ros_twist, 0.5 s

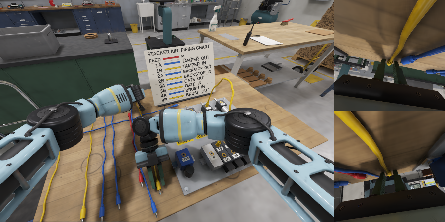R 312 32 9, -74 -23 -64, 29 -96 0, 22. L 798 211 8, 71 30 -64, -38 92 1, 22. Base. Head 0 46. Camera 198 0 493, 69 0 -72, 0 -100 0

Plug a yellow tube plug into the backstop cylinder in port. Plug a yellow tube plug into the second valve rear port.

right_twist: {linear: {x: 0.000, y: 0.000, z: 0.000}, angular: {x: 0.00, y: 0.00, z: 0.00}}
right_gripper: {position: 0.000}
left_twist: {linear: {x: 0.000, y: 0.000, z: -0.001}, angular: {x: 0.00, y: 0.00, z: 0.00}}
left_gripper: {position: 0.000}
cmd_vel: {linear: {x: 0.000, y: 0.000}, angular: {z: 0.000}}
head: {pan: 0.00, tilt: 0.00}
